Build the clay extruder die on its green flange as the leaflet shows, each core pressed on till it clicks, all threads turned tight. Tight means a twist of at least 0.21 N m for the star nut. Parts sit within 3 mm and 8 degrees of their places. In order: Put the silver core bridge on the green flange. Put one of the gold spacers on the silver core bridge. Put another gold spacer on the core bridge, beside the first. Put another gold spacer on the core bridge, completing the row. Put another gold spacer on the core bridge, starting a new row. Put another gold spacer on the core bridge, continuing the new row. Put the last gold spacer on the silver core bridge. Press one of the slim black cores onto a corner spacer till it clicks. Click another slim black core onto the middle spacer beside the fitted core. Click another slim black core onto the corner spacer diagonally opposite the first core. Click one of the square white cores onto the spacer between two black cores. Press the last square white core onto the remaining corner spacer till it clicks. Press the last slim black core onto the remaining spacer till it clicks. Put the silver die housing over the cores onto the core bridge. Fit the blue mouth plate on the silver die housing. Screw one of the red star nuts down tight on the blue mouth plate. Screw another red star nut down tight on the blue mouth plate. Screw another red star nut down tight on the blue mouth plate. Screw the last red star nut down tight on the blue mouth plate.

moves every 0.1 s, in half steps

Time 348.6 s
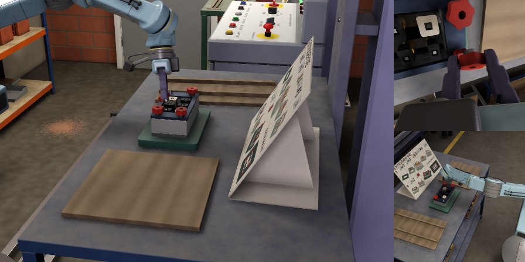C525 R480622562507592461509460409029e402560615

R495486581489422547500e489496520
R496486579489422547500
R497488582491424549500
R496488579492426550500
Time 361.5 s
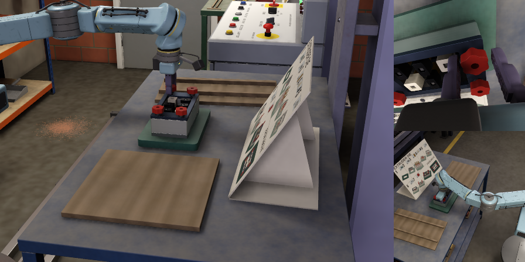C525 R481630591500600500510500600037e405584621

R518498504500384498500e509478479
R517500508500386500500e507478477
R514498509500386500500e507478479
R511500513500386500500e504480484
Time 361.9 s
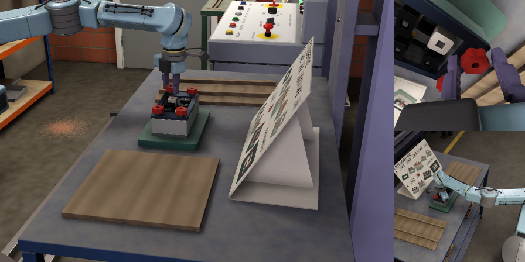C525 R485630593500600500430500572037e407579617

R509500514500384500500e503482486
R507500516500388500500
R502500517500390500500
R498498518500390498500
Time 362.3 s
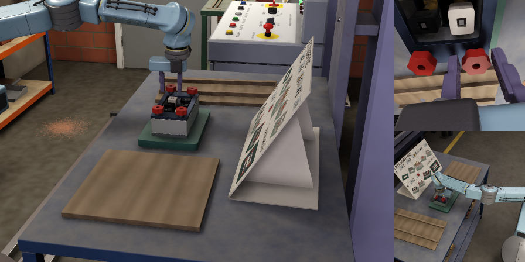C525 R487630596500600500400500494037e407575615

R494498517500390498500
R491500514498392500500e491480510
R489500514498392500500e491480510
R487500511500390500500e486472507
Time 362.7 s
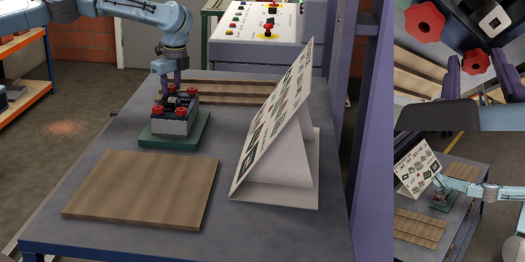C525 R485630599500600500437500422037e405569616

R484498507500390500500e487464503
R483500504500390500500e485462503
R481500502500390500500e488462497
R482500496499392498500e489460493
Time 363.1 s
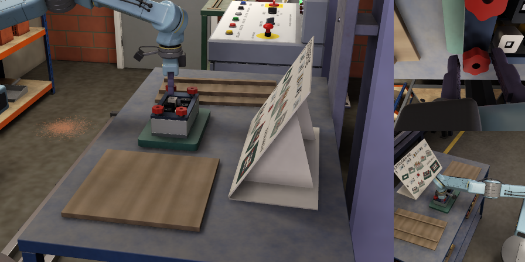C525 R481630600500600500516501401037e403561616

R485498492499392498500e493462488
R486498491500390500500e494466482
R489500487500390500500
R492500484500392500500
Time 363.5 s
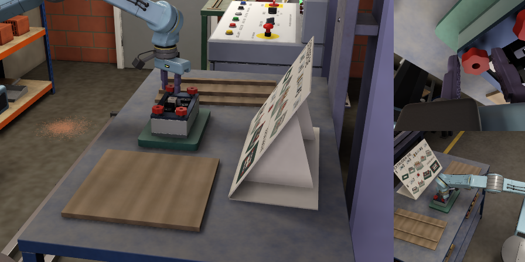C525 R478630598500600500583500444037e401554612

R493500484500390498500
R499500485500404498500
R504500493500446500500
R506498499500496500463e503508505
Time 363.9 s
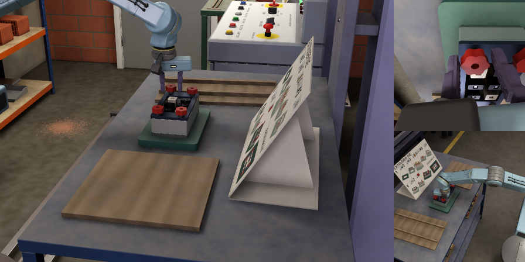C525 R478630596500600500600500507037e402549605

R504500507500556500500
R503500513500596500500
R505500514500612500500
R507500512500614500500e500532533
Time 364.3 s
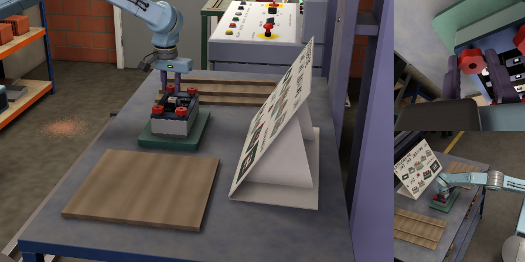C525 R479630598500600500587500450030e402553611

R510500511500612500500e503536530
R512500509500610502500e505538522
R513500505500610502500e505536515
R514500503500606500500e508534510
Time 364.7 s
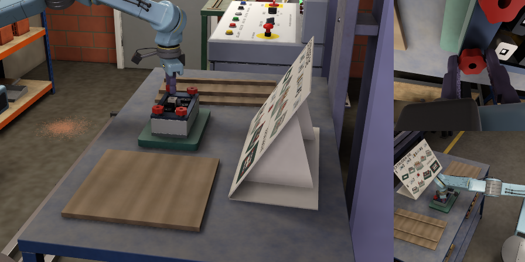C525 R481630599500600500521500402029e403561616

R514500501500606500500e509536506
R513500497502606500500e510534502
R512500494502608500500e510534500
R512500493500610500500
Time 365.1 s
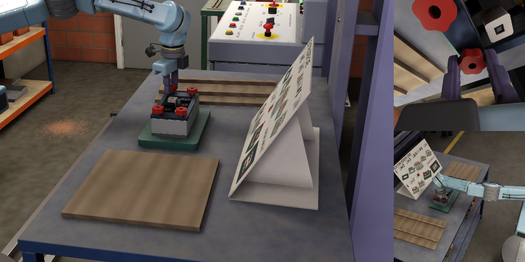C525 R484630599500600500443500418029e404568617

R509500490500608500500
R507500487502608500500
R505500487502608500500
R501500486502608500500e506526501
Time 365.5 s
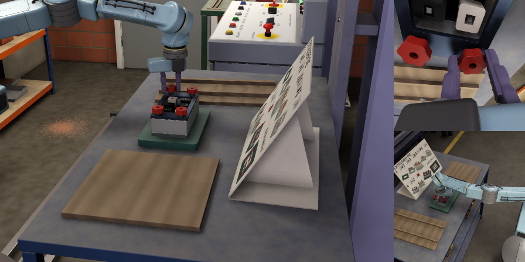C525 R486630596500600500401500485029e406573616

R499500485500612500500e505526505
R495502486500614502500e501524506
R493502488501612502500e498524508
R490502489501612502500e500524508
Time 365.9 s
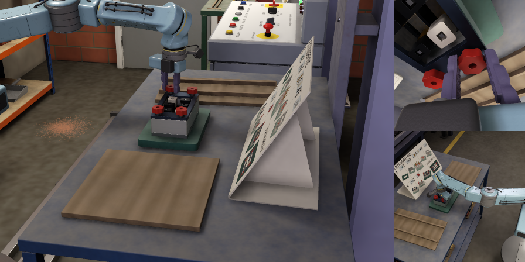C525 R485630593500600500423500564029e406579618

R490502491501612502500e495524511
R487502495502612500500e496522516
R486502497500614500500e496528518
R485502501502614500500e494528517
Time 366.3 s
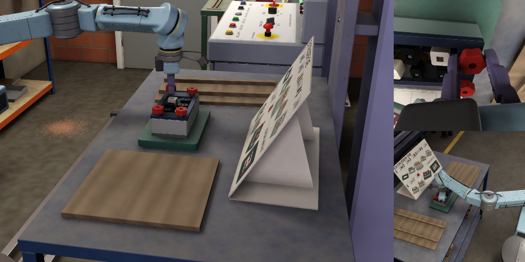C525 R482630592500600500498500600029e405584621

R487502503502612500500e494528515
R491502504502588500500e496524509
R495502503502542500500e499514504
R500502502500512500500
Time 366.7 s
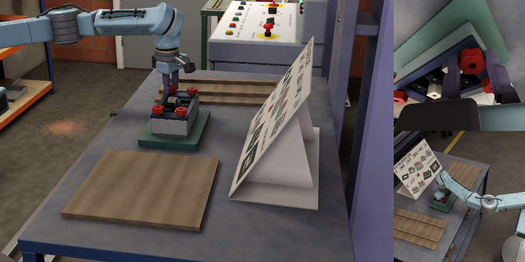C525 R480630593500600500555500583029e404589623

R500502500
hold
R500502500500498500510
R499502498500498500508
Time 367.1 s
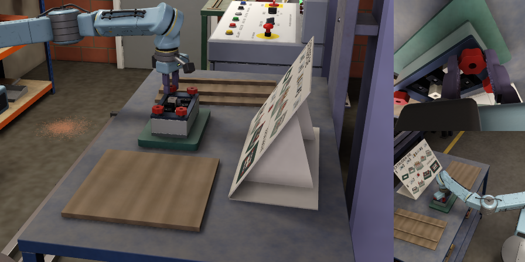C525 R480630593500600500556500583030e404589624

R501500494500474500500
R508500492500430500500
R514500493500400500500
R517498496500388500500e509474478
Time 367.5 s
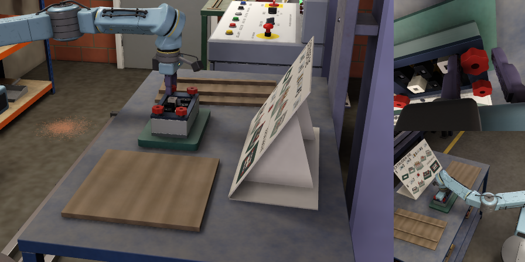C525 R481631591500600500515500599037e405585621

R518498502500384498500e509478479
R517500506500384498500
R514500509500386500500
R513498513500384500500
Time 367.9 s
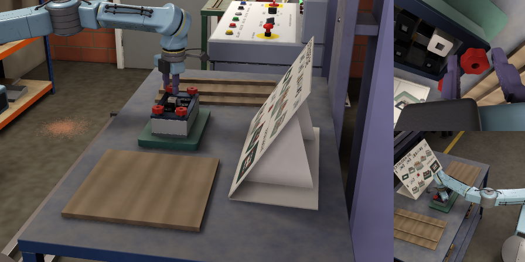C525 R485631593500600500434500575037e406580617

R511498515500386500500e501484486
R507500516498388500500
R502500517500390500500
R498498518500390500500
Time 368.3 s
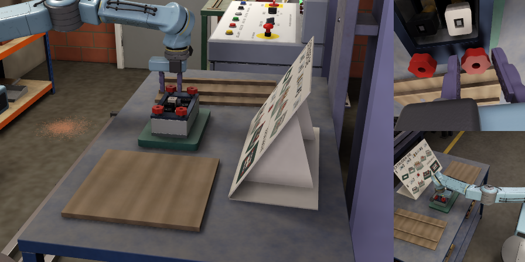C525 R486631596500600500400500499037e407575615

R496498516500390498500e492478506
R492500517500390498500e491478510
R489500514500392500500e490474508
R487500511498394500500e492472506
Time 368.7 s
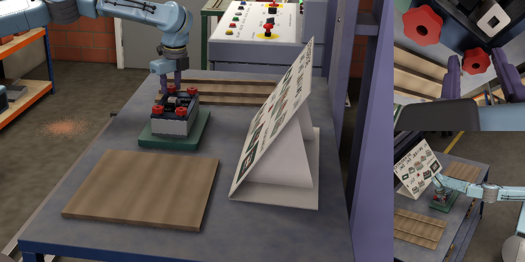C525 R485630599500600501433501426037e405570616

R486500509498394500500e488468506
R482500506500394500500e489466504
R483500502500392500500
R482500498500390500500
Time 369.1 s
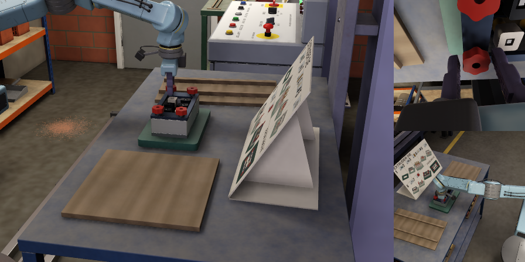C525 R482631600500600500507500400037e403563617

R483500494500390500500
R486498491500390498500e493464486
R488498489499390498500
R489500485498390500500
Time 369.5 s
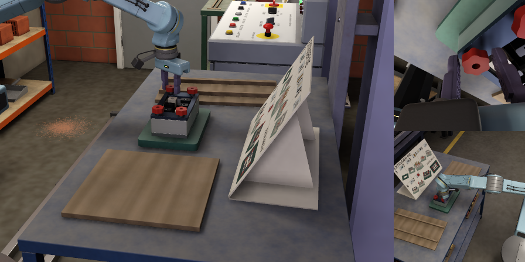C525 R478630599500600500579500438037e401555613

R492500484500390500500
R499500487500416500500
R504498493500458498500
R506500501500514500463e502512509
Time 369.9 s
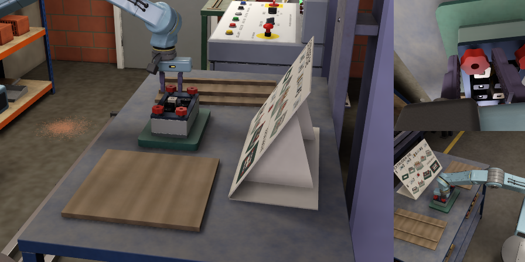C525 R478630596500600500600500493037e402550607

R504500507500570500500
R507502516500602500500
R509502514502610500500
R511502513502612500500e504536528
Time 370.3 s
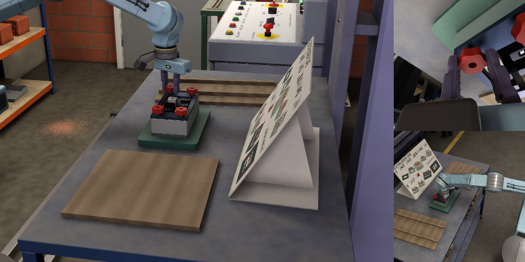C525 R479630598500600500575500434030e402555612

R512502509500610500500e504538526
R515502508500610500500e508540518
R516502504500612502500e508540510
R516502502501612502500e512540503
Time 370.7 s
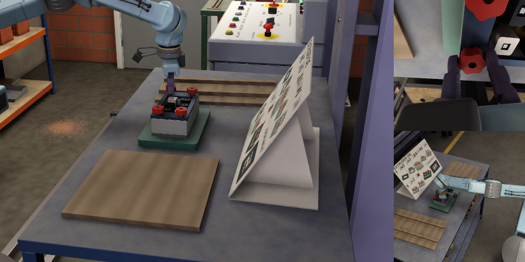C525 R482630599500600500502500400030e403563617

R515502497502610500500e510536502
R515502495500610500500e508536500
R512502491500610500500e511534496
R511502488500612500500e509532496
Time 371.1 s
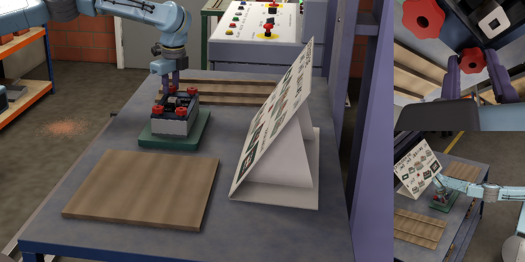C525 R484630599500600500428500431030e405570617

R509502486500612500500e510528494
R506502485502612500500e507528497
R502502484502612500500
R500502484500612500500
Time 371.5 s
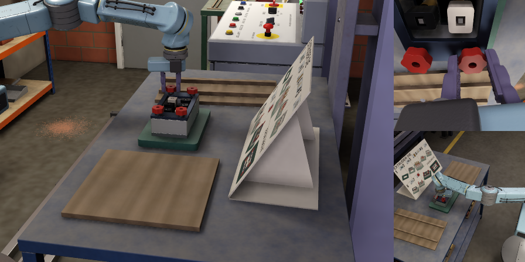C525 R486630596500600500400500507029e406576617

R495502485500612500500
R493502486500610502500e498524508
R489502487501612502500e500528510
R488502491502612500500e499528514
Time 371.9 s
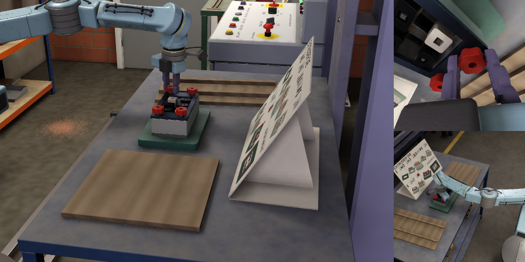C525 R484630593500600500438500578030e406581618

R485502492500610500500
R484502496501610502500
R484502500501612502500
R485502503502612500500e494532517
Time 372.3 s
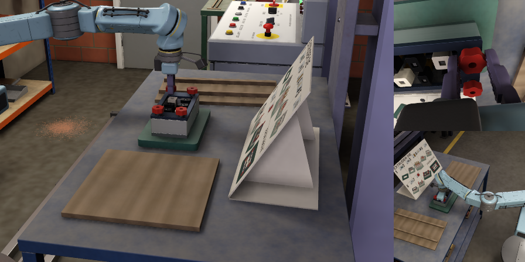C525 R482631592500600500516500599029e405585622

R486502507502610500500e494536515
R488502506502586500500e495528511
R495502505500544500500
hold
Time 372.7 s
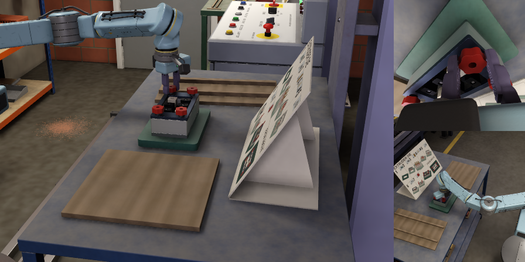C525 R480631593500600500569500572029e404591624

hold
R498502500500500500510
R499502498500492500507
R503500495500452500500
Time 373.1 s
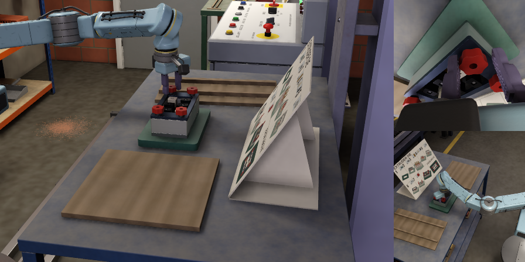C525 R479631593500600500568500574037e404591624

R509500490500410500500
R514498491500390500500e508472481
R517500496500384500500
R518500500500384498500
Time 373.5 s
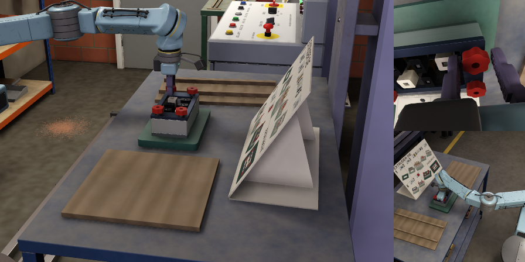C525 R482631591500600500498500600037e406585621

R517500506500382498500
R516498510500382500500e505478479
R514498511500384500500e507486481
R511500513500386500500
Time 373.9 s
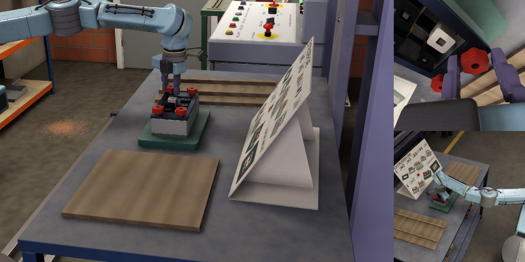C525 R485631593500600500422500562037e407580617

R508498516500386500500
R504500519500388500500
R498500518500390498500
R494500515500392498500e494480507
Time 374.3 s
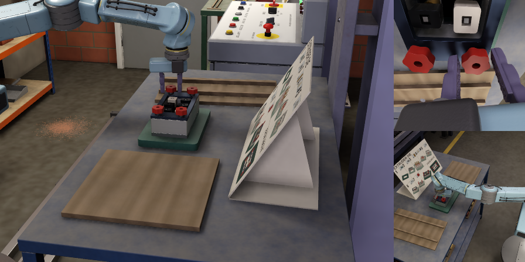C525 R486631597500600501402500481037e406574615

R492498515498394500500e492482508
R491500514498392500500e492476508
R489498514500394500500e490472506
R486500509500394500500e491468504
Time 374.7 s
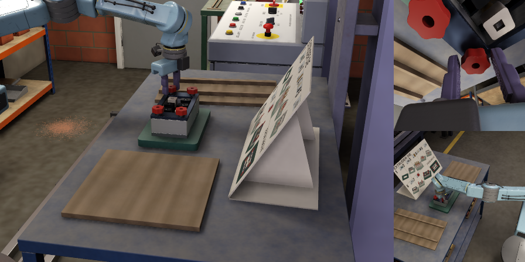C525 R484631600500600500445500416037e405569617

R485500505500394500500e487466503
R483500502500394498500e487462501
R482500498499394498500e488460499
R482500496498394500500e490462491
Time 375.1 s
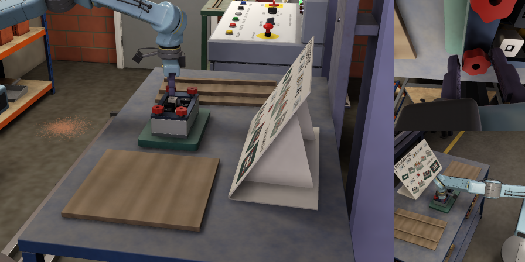C525 R481631600501600500523500403037e402561617

R485500492498392500500e493464484
R488500489500388500500e495466478
R489498487500388500500e498468475
R492498484500390500500e499470471
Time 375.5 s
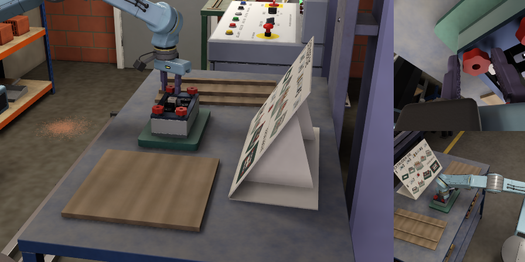C525 R478631598500600500587500452037e401554612

R496500483500390498500e500472465
R500500482500390498500e503478462
R503500488500418500500
R507498497500464500463
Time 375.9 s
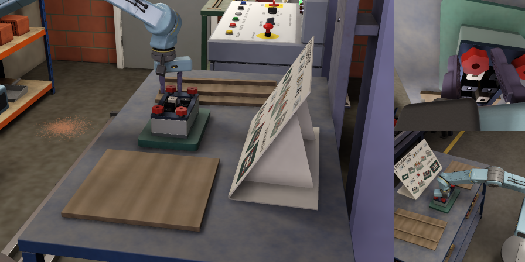C525 R478631595500600500597500525037e402550605

R505500505500522500500
R502502511500576500500
R501502515500604500500
R503502515500614500500e499526539
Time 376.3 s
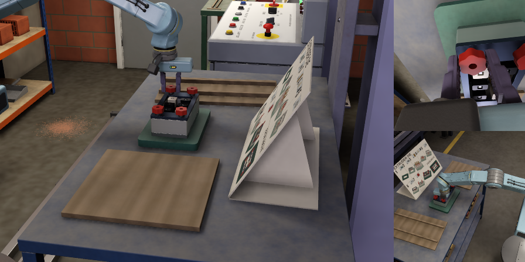C525 R478631596500600500598500482030e402552608

R507502514500616500500e500532537
R509502512500616502500e501536529
R510502509500612502500e503536523
R511502507500610502500e506538520
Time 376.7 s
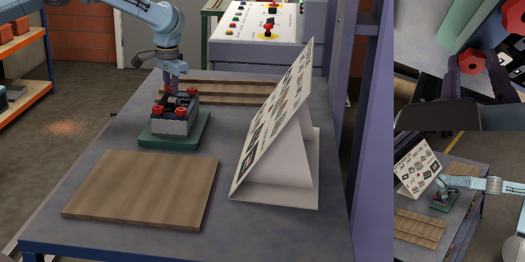C525 R480631599501600500551500414030e402558615

R513502505500610500500e509538514
R514502501502610500500e508538508
R513502499502610500500e509538506
R514502495502610500500
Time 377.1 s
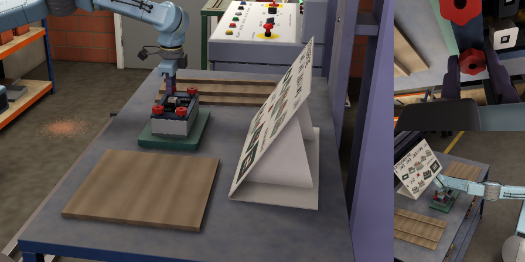C525 R483631599501600500472500404030e404566617

R512502493502610500500
R510502492502608500500
R507502489502608500500e509530498
R505502489502608500500e509528498
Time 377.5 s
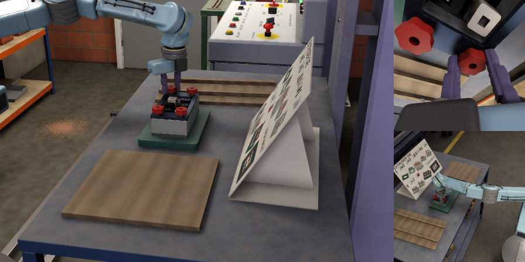C525 R485631597500600499411500455030e405573617

R503502486502610500500e504526499
R499502485502612500500e506526501
R497502487502614500500e503524505
R494502488502614500500e501520506
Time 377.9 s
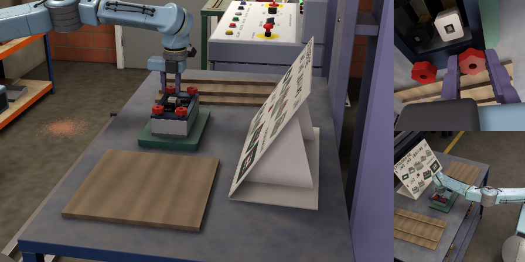C525 R485631594500600500407500537030e406578617

R492502490502612500500e498520510
R490502491502614500500e499524512
R489502493502604500500e497524514
R493502496502564500500
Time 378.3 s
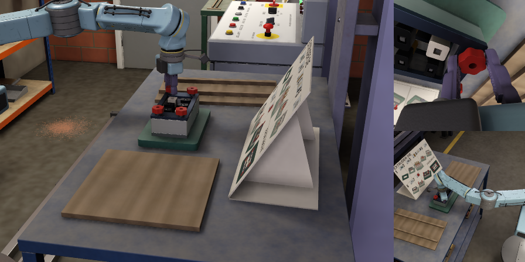C525 R483631592501600500463500593030e406583620

hold
hold
R498502500500510502500
R494502499500546502500
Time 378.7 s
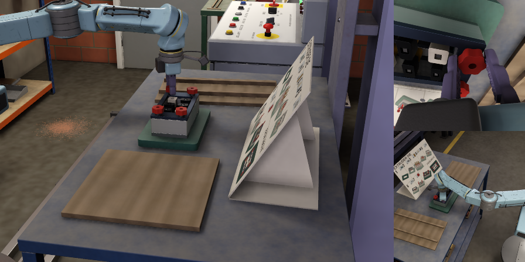C525 R483631592500600500473500596029e406583620

R490502500500584502500
R487502501500604500500e494530517
R487502503500600500500e494532517
R493502503500564500500e496520509
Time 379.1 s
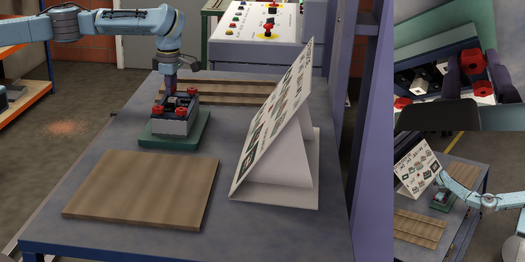C525 R480631592500600500538500593030e405588623

R498502501500526500500
hold
hold
R500502500500500500510
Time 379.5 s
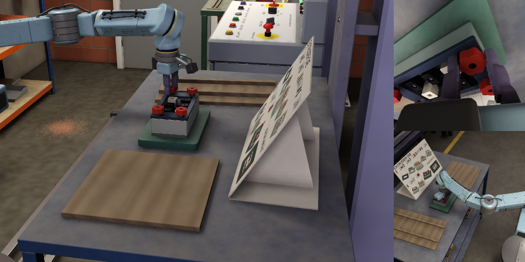C525 R480631593501600500548500588029e404589623

R500502500500500500505
hold
R500500500
hold
R498498500
R499492498
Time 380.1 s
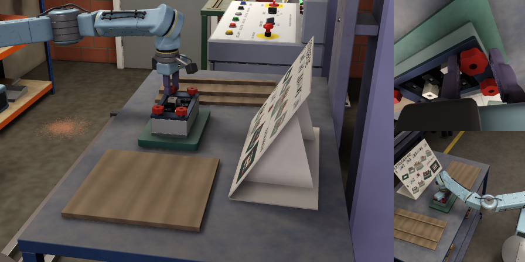C525 R480631592500600500548500588034e404589623

R500476498
R498454500
R488430499
R476412498500500500526e489442510
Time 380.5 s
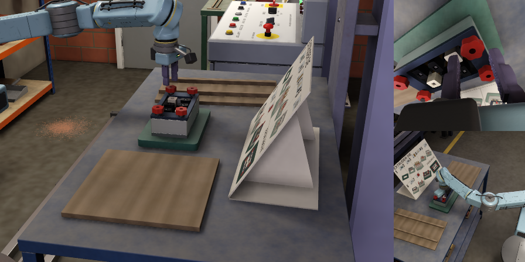C525 R479622592501600500548500588034e404582624

R460408497e478438522
R449416496e473436529
R453434497e473448527
R466454498
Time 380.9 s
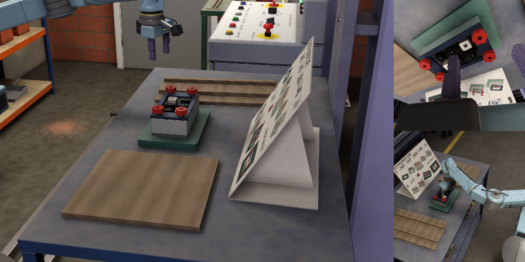C525 R470604592501600500548499588060e398569629

R482476498
hold
hold
hold
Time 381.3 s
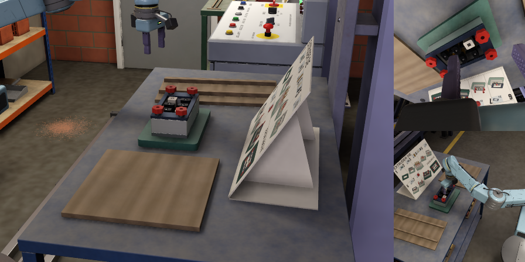C525 R467601591501600500548500588060e397567630

hold
hold
hold
hold
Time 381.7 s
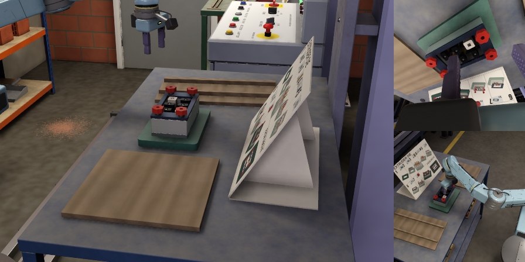C525 R467601591500600500548500588060e397567630

hold
hold
hold
hold
